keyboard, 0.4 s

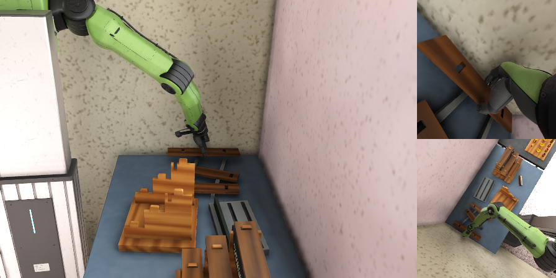R 12 748 1423, 34 94 4, -13 0 99, 48, tips 16 14 125, 24 78 125, 7 77 126, -10 42 56. Base. Camera 800, 2 44 90, 100 -4 0

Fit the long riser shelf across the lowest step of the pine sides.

> a1 r42 x15
